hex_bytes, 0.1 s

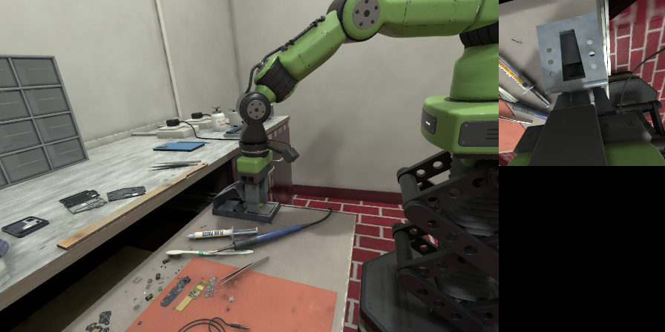R -10 281 539, -5 100 2, 42 0 91, 40. Camera 309, -4 33 94, 99 11 0

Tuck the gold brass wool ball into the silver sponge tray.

8008008008008008006BE
